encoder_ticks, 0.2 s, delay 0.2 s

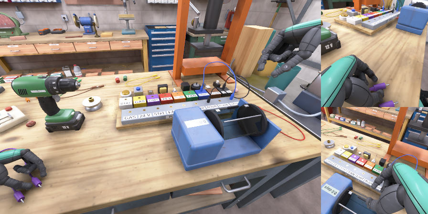R joints 127 87 -91 105 121 -77 17, 432 -302 283, -14 46 -88, 96 29 0, 10, tips 15 29 124, 15 65 125, 7 44 74, -10 40 66, -21 39 59. L joints -15 45 35 106 108 -95 -21, 315 345 13, -36 -59 -72, -83 56 -4, 10, tips 17 -29 124, 15 -65 125, 6 -43 74, -10 -40 66, -22 -39 60. Torso joints 247. Base. Head -4 33. Camera 142 -6 410, 77 -5 -64, -6 -100 1
3497,3036,1015,3247,3421,1174,2238,10,15,29,124,15,65,125,7,44,74,-10,40,66,-21,39,59,1874,2561,2447,3254,3277,964,1813,10,17,-29,124,15,-65,125,6,-43,74,-10,-40,66,-22,-39,60,247,0,0,2048,2006,2418

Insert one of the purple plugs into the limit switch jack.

3497,3034,1015,3246,3420,1174,2239,10,15,29,124,15,65,125,6,44,74,-10,40,66,-21,39,59,1875,2559,2440,3248,3272,967,1805,3,16,-34,123,16,-59,124,6,-43,72,-10,-40,64,-21,-39,58,247,0,0,2048,2005,2418
